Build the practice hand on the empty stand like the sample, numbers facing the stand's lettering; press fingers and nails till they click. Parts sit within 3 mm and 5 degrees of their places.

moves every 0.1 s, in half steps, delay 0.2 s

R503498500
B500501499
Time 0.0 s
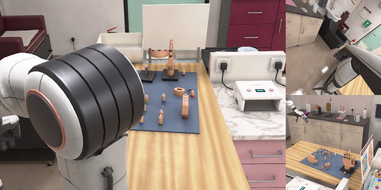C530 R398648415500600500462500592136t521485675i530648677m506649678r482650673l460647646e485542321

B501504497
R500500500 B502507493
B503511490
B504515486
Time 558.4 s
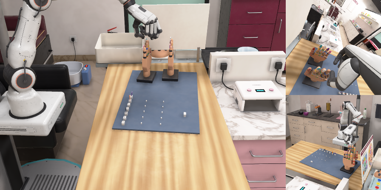C530 R505646643501600500594499466015t524541655i524593657m509562605r486557594l469555584e388574588

R503520497
R497520500
R494520500
R493520498
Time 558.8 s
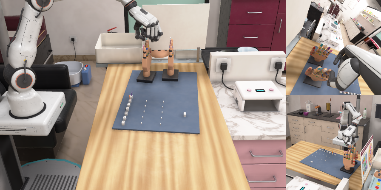C530 R506649644498600501594502465015t524541655i524593657m509562605r486557594l469555584e389575589

R496516498
R496512498
R497508500
hold
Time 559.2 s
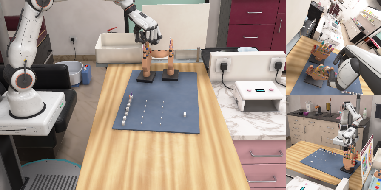C530 R505654644498600501594502465015t524541655i524593657m509562605r486557594l469555584e389575589

hold
R497498497
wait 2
Rt500502500i500497500
Rt500505500i501495500
Ri501495500
Ri501495500
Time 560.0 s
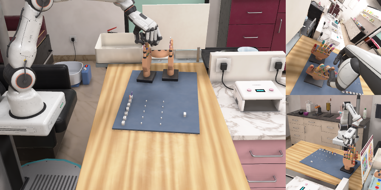C530 R505655644498600501594502465014t524541655i524593657m509562605r486557594l469555584e389575589

Rt500502500i500495500
Rt500502500i500495500
Rt500503500i500494500
Rt500503500i501494500
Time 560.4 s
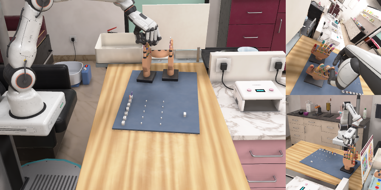C530 R505655644498600501594502465006t524546655i525586657m509562605r486557594l469555584e389575589

Rt500504500i501494500
Rt500502499i500496498
Rt501510495i502491494m500500496r500501496l501501498
Rt502517491i503485490r500500496l501501496
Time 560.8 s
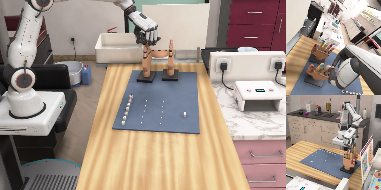C530 R505654644498600501594502465002t524548655i526581658m509562605r486557594l469555584e389575589

Rt502519490i503484490m500500495r500500496
R497498500499498496500t502520490i503483491m500500495r500500496l501501496
R494500500497498494500t503520490r500500496
R492502500496500493500m500500496r500501496l501501497
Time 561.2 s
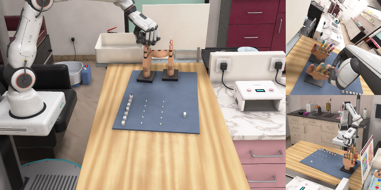C530 R505655644498600501594502465001t524548655i526579656m509562601r486557590l470556581e389575589

R493504498496500490500m500500496r499501496l500501497
R494508500496500490500
R493512501496500490500m500500496r499501496l500501497
R493516501496500490500
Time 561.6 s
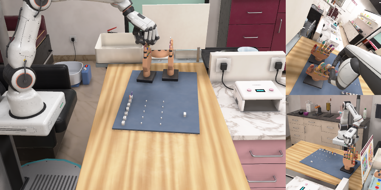C530 R504655644504600499594496466001t524548655i526579656m509562595r486558585l470558576e387574589

R493518498495500491500m500501497r500501497l500501497
R496522498497502494500m500502498r500502498
R497524497497502497500
R499524496
